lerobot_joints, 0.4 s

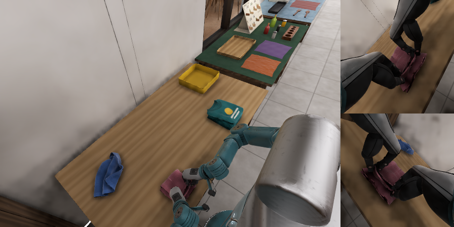R joints 51 20 -77 127 13 -94 71, 378 12 837, 0 9 -100, 96 29 2, 0, tips 15 37 125, 20 50 125, 4 50 125. L joints 55 49 -80 138 21 -73 66, 375 101 835, 0 -8 -100, -91 40 -3, 0, tips 16 -34 125, 21 -49 125, 4 -46 124. Torso joints 267. Base. Camera 215 276 1719, 45 -49 -75, -79 -61 -7
{"right_j1.pos": 51.4, "right_j2.pos": 20.4, "right_j3.pos": -77.2, "right_j4.pos": 126.6, "right_j5.pos": 13.0, "right_j6.pos": -93.6, "right_j7.pos": 71.1, "right_grip.pos": 0, "right_thumb_x.pos": 15.1, "right_thumb_y.pos": 36.6, "right_thumb_z.pos": 124.8, "right_index_x.pos": 20.5, "right_index_y.pos": 49.7, "right_index_z.pos": 125.4, "right_middle_x.pos": 3.8, "right_middle_y.pos": 50.0, "right_middle_z.pos": 124.5, "left_j1.pos": 55.5, "left_j2.pos": 48.9, "left_j3.pos": -79.5, "left_j4.pos": 138.4, "left_j5.pos": 21.0, "left_j6.pos": -73.4, "left_j7.pos": 66.3, "left_grip.pos": 0, "left_thumb_x.pos": 16.4, "left_thumb_y.pos": -34.1, "left_thumb_z.pos": 124.5, "left_index_x.pos": 21.3, "left_index_y.pos": -48.6, "left_index_z.pos": 125.1, "left_middle_x.pos": 4.4, "left_middle_y.pos": -45.6, "left_middle_z.pos": 124.1, "t1.pos": 267.4, "forward.pos": 0.0, "left.pos": 0.0, "turn_left.pos": 0.0}

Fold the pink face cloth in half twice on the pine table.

{"right_j1.pos": 51.4, "right_j2.pos": 20.4, "right_j3.pos": -77.2, "right_j4.pos": 126.6, "right_j5.pos": 13.0, "right_j6.pos": -93.6, "right_j7.pos": 71.1, "right_grip.pos": 29, "right_thumb_x.pos": 15.1, "right_thumb_y.pos": 21.2, "right_thumb_z.pos": 124.4, "right_index_x.pos": 21.4, "right_index_y.pos": 68.9, "right_index_z.pos": 126.4, "right_middle_x.pos": 4.0, "right_middle_y.pos": 66.7, "right_middle_z.pos": 124.3, "left_j1.pos": 55.5, "left_j2.pos": 48.9, "left_j3.pos": -79.5, "left_j4.pos": 138.4, "left_j5.pos": 21.0, "left_j6.pos": -73.4, "left_j7.pos": 66.3, "left_grip.pos": 30, "left_thumb_x.pos": 15.0, "left_thumb_y.pos": -21.6, "left_thumb_z.pos": 124.4, "left_index_x.pos": 20.6, "left_index_y.pos": -71.4, "left_index_z.pos": 125.3, "left_middle_x.pos": 4.0, "left_middle_y.pos": -70.8, "left_middle_z.pos": 125.6, "t1.pos": 267.3, "forward.pos": 0.1, "left.pos": -0.1, "turn_left.pos": 0.0}
